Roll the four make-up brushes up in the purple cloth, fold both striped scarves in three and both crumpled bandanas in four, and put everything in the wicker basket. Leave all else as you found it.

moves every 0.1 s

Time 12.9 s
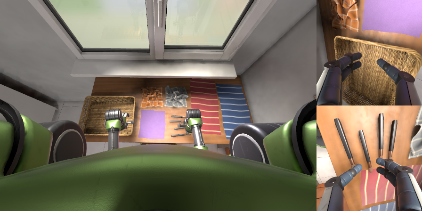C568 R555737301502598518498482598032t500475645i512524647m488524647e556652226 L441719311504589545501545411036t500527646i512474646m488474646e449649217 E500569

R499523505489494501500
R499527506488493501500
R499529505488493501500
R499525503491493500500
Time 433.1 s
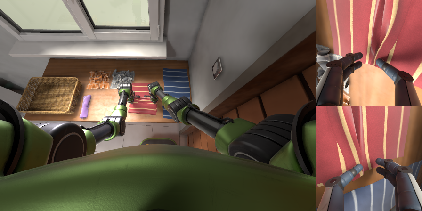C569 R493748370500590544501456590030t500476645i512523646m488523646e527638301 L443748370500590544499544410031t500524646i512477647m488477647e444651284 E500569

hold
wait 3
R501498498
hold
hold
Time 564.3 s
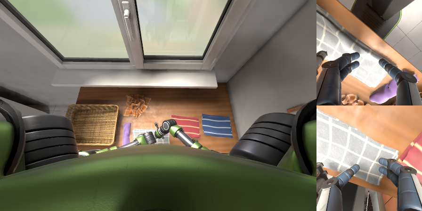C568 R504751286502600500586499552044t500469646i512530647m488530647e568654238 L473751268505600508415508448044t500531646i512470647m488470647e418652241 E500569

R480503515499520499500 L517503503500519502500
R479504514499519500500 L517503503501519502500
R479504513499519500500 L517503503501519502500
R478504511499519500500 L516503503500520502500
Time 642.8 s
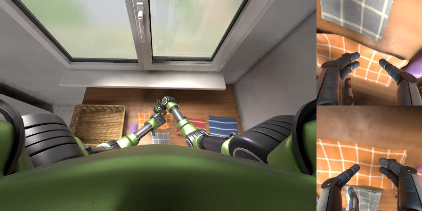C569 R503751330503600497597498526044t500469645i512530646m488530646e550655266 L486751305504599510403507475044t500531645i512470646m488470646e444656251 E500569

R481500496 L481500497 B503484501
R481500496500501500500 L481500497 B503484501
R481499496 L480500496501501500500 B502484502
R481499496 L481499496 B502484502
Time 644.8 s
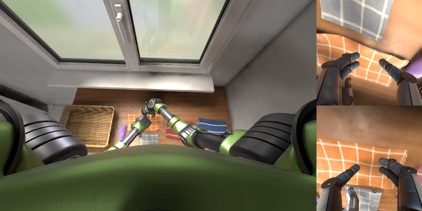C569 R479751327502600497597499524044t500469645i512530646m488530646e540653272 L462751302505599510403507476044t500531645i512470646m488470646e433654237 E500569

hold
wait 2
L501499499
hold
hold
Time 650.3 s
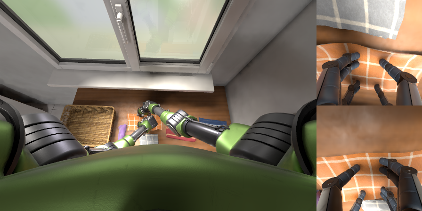C568 R469762330502600495600498503043t500470645i512531646m488530646e526645287 L471762306502600507400502497044t500531646i512471647m488470646e441656250 E500569

R502501498t500504500i500495500m500495500 Lt500495500m500505500
Rt500505500i500495500m500495500 Lt500495500i500505500m500505500
Ri500495500m500495500 Lt500495500i500505500m500505500
Rt500504500i500495500m500495500 Lt500495500m500505500
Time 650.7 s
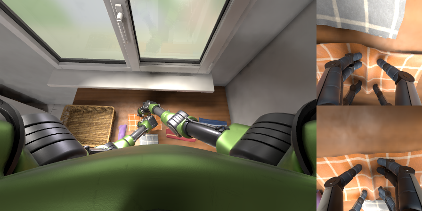C569 R470762329502600495600499503032t500475645i512526646m488524647e527646286 L471762306502600507400502497031t500525645i512476646m488477646e442656249 E500569

Rt500504500i500495500m500495500 Lt500496500i500504500m500505500
Rt500504500i500496500m500495500 Lt500496500i500504500m500505500
R502502498t500504500i500496500m500495500 Lt500496500i500504500m500505500
Rt500504500i500496500m500495500 L500502499t500496500i500504500m500505500
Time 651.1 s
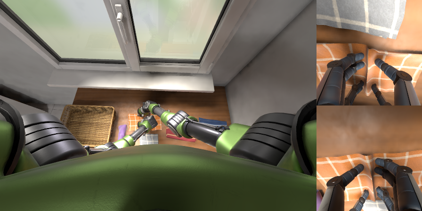C569 R470762329502600495600499503023t500480645i512521646m488518647e526646286 L471762306502600507400502497022t500521645i512480646m488483646e442656249 E500569

R502503498t500504500i500496500m500495500 Lt500496500i500504500m500505500
Rt500504501i500496501m500495500 Lt500496500m500505500
R502502498t500504501i500496501m500494500 Lt500496501i500504501m500505500
Rt500504501i500496501m500494500 Lt500496501m500505500
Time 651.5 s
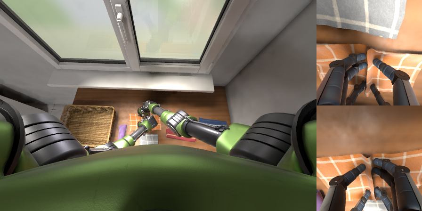C568 R469762330501600495600499503015t500484646i512517646m488513647e526645287 L471762306502600507400502497013t500516645i512484646m488489647e442656250 E500569

Rt500505500i500495500m500494499 L499503498t500496500i500504500m500505500
R502502498t500500499i500495500m500493499 L499503498t500495500i500505500m500505500
Rt500499500i500495500m500493499 Lt500495500i500505500m500505500
Ri500495500m500493499 Lt500498500m500505500
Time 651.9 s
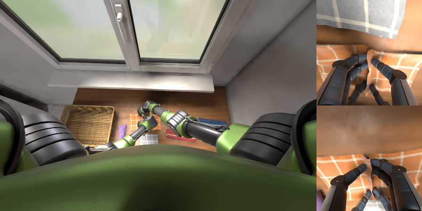C568 R470762330501600495600499503008t500486645i512512646m488509647e526645287 L471762306502600507400502497005t500513646i512488646m488493647e442656250 E500569

Ri500496500m500494499 L500502498t500501500i500505500m500506500
Ri500496500m500494499 Li500505500m500506499
Ri500496500m500494499 Li500505500
Ri500496501 Li500505500
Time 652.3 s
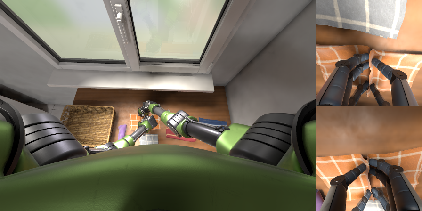C568 R469762330501600495600499503004t500485646i512507646m488504647e526645286 L471762306502600507400502497002t500514646i512493647m488497648e441656249 E500569

Ri500496500 Li500505500
Ri500495500 Li500505500
Ri500495500 Lt500498499i500501500
Rt500504499i500498499m500496499 Lt500491496i500505497m500508496
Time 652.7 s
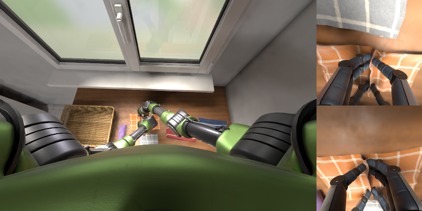C568 R469762330501600495600499503002t500484646i512504647m488502647e526646286 L471762306502600507400502497001t500514646i512496647m488497647e441656250 E500569

Rt500513495i500493496m500490495 Lt500483492i500511494m500514493
R501501498t500520491i500487493m500484492 Lt500478489i500516492m500518490
R501501498t500522489i500485492m500483490 L499503498
Rt500521490m500483491
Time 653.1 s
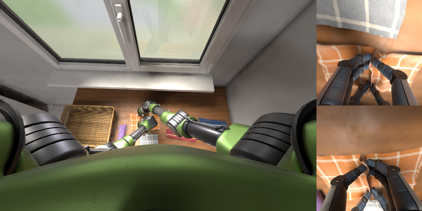C569 R470762329502600495600499504000t500486645i512502646m488501647e527646286 L471762306502600507400502497000t500513645i512496646m488498647e442656249 E500569

R501502498 L499502498
hold
Ri500486493
L499503498
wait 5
L499502498
hold
hold
L499503498
hold
hold
hold
R501499498 L499500498
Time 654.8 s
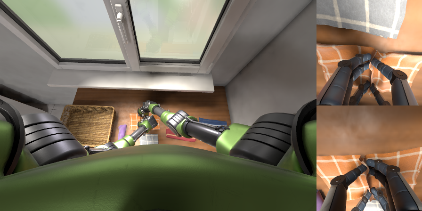C568 R469762329502600495600499503000t500486645i512502646m488501647e526645287 L471762306502600507400502497000t500513645i512496646m488498647e442656250 E500569

R501495499 L498496498500500499500
R501489499 L498490497500500498500m500517491
R501483499500500499500 L499483497500500497500
R501478499 L499479498500499497500
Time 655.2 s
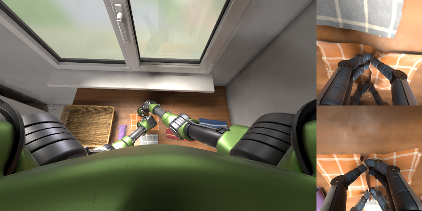C569 R470759329502600495600498504000t500486645i512502646m488501647e530648282 L471759305504600507400504497000t500513645i512496646m488498647e440656246 E500569

R501476499500500498500 L499477497499499497500
R501475500 L499476498499500496500
R500475500500500498500 L499476498500501495500
R499475501500501498500 L498475499500501495500
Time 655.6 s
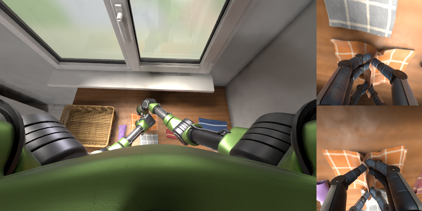C569 R470751329504600495600496504000t500486645i512502646m488501647e534651277 L471751305509599506400509497000t500513645i512496646m488498647e436655242 E500569

R499475500500501497500 L497475499500500495500
R498474501 L497475499500500495500
R498475500500501498500 L496476498500501495500
R498476500500501498500 L496477498500501495500
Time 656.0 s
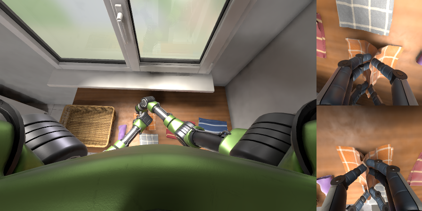C569 R469743329507600495600494503000t500486645i512502646m488501647e537652273 L470743305515599506401515497000t500513645i512496646m488498647e433654236 E500569

R497477500500501498500 L496478498500501495500
R496477501500501498500 L494478499500501496500
R493477501500501498500 L492478499500501496500
R490477501500501498500 L489477499500501496500
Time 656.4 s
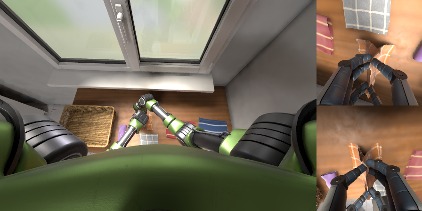C569 R468736329509599494600492502000t500486645i512502646m488501647e537652272 L468736306520598506402520499000t500513645i512496646m488498647e432653231 E500569

R488477500500502498500 L486478498500501496500
R486479500500502498500 L484479499501501496500
R484481501500502498500 L482482499501501497500
R482485501 L481486499501502497500
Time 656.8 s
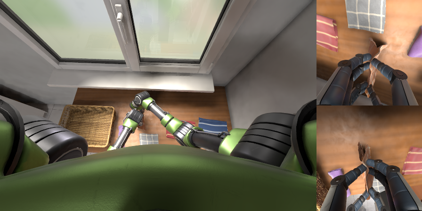C569 R464728329511599494599489500000t500486645i512502646m488501647e535652273 L463728306526597506403526500000t500513645i512496646m488498647e433651224 E500569

R482488501501502499500 L481489499
R482492501 L480492499500502499500
R481494501 L480495499
R484496501500501500500 L483497499
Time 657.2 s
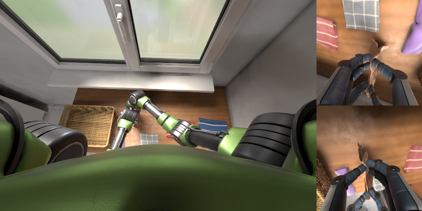C569 R457725330512599494599488498000t500486645i512502646m488502647e531650275 L456724306528596506404528502000t500513645i512496646m488498647e437650220 E500569

R487497500 L487498499
L492499498
L496500498
hold
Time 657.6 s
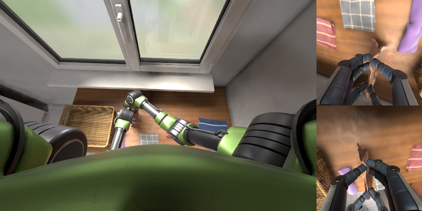C569 R454724330512599494599487497000t500486645i512502646m488501647e528649277 L452724306528596506404528503000t500513645i512496646m488498647e439650219 E500569

R500500500
hold
hold
hold
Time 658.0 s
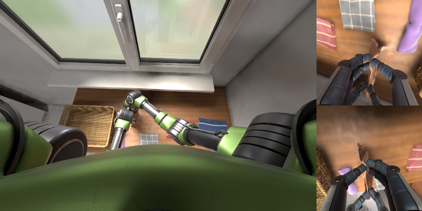C569 R454724330512599494599488497000t500486645i512502646m488501647e528649277 L452724306528596506404528503000t500513645i512496646m488498647e439650219 E500569

hold
hold
hold
hold
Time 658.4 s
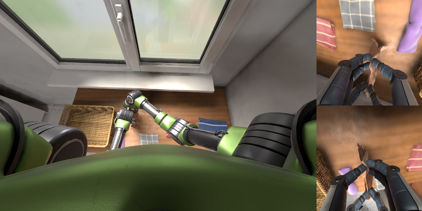C569 R454724330512599494599488497000t500486645i512502646m488501647e528649277 L452724306528596506404527503000t500513645i512496646m488498647e439650219 E500569

hold
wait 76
R503501500 L504502498
R507503500 L507504498
R512507499 L512507498
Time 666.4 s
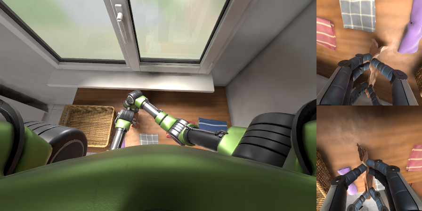C569 R455725330512599494599488497000t500486645i512502646m488502647e529649277 L454725306528596506404527503000t500513645i512496646m488498647e438650219 E500569

R516509499 L516510498
R520511499 L520511498
R522510500 L522511499501500501500
R524509501 L523510500
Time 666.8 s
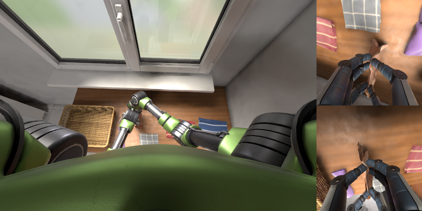C569 R460728330512599494599488497000t500486645i512502646m488501647e532651275 L459728306527596506404527503000t500513645i512496646m488498647e435651222 E500569

R524509501501500501500 L524509500501500502500
R524510501 L524510500
R523511501500500502500 L523511500501500502500
R521512501 L521513500501500502500
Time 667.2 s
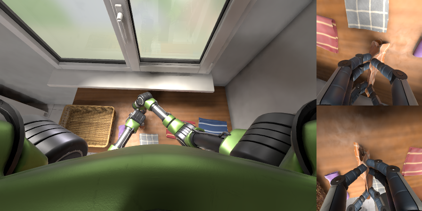C569 R469732330511599494599489497000t500486645i512502646m488501647e537653272 L467732306525597507403525503000t500513645i512496646m488498647e432652227 E500569

R520514500500501502500 L520514499502500503500
R518516500 L519516499502500503500
R517517500500500502500 L517516499502500503500
R512512499 L512512499
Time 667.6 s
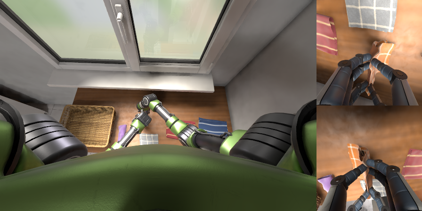C569 R474737330509599494600491497000t500486645i512502646m488501647e540653270 L473737307522597509402521504000t500513645i512496646m488498647e431653233 E500569

hold
hold
R501500500
L500500498
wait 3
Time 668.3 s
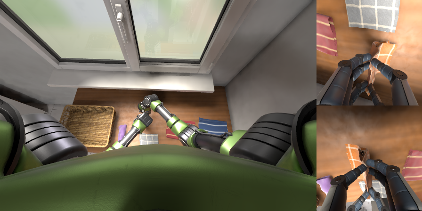C569 R476739330508599494600492497000t500486645i512502646m488501647e541654270 L474739306521597510402521504000t500513645i512496646m488498647e431654235 E500569

hold
hold
R500499499
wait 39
R506506500 L506506499500499502500
R511513500501500501500 L511513499501499503500
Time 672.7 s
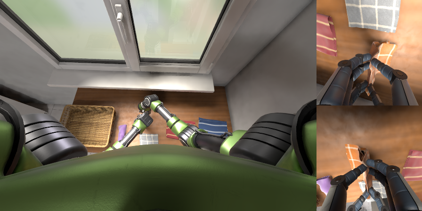C569 R477740330508599494600492497000t500486645i512502646m488501647e541654270 L475740307520598510402520503000t500513645i512496646m488498647e431654235 E500569

R516518500501500502500 L516518499501499503500
R517518499 L517519498502500503500
R518518499500500502500 L518518498502500504500
R518518499500500502500 L518518498502500504500
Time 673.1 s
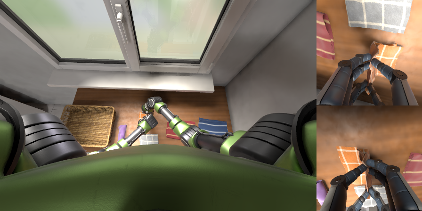C569 R482746330506600494600494497000t500486645i512502646m488501647e543654269 L480746306516598512401515503000t500513645i512496646m488498647e434655241 E500569

R518518499500501503500 L518518498502500504500
R518518499 L518518498502500504500
R518518499501500502500 L518518498502500504500
R517517499501500502500 L518517498502500504500
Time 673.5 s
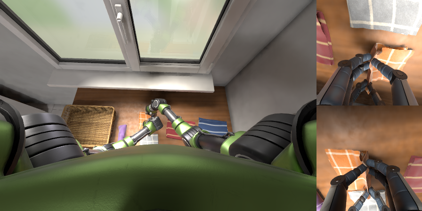C569 R488752330503600494600497497000t500486645i512502646m488501647e545654269 L486753306511598514401510503000t500513645i512496646m488498647e438656248 E500569

R517517499500500502500 L517516498502500504500
R515515499500500502500 L515515498502499504500
R512513499500500502500 L512513498
R509509499 L509509498501500502500
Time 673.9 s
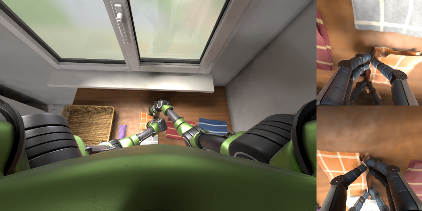C569 R493758330500600494600499497000t500486645i512502646m488501647e545654269 L491758306506598517400506503000t500513645i512496646m488498647e445656253 E500569

R505505500 L506505499
R503502500 L502502499500500501500
R501500500 L501500499
hold
hold
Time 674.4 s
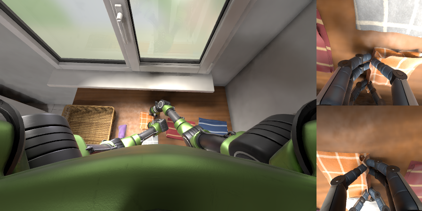C569 R494759330500600494600500497000t500486645i512502646m488501647e546654270 L492759306505598517400505503000t500513645i512496646m488498647e447656255 E500569

R503499499t500517492i500490494m500487493 L503500499t500482492i500512494m500513493
R506500499t500504497i500505499m500503498 L506500499t500496497i500497498m500497498
R509500499t500488500i500522501m500521500 L509500498t500513500i500480500m500479500
R509500499t500482501i500524501m500525500 L509500498t500519501i500476501m500478500
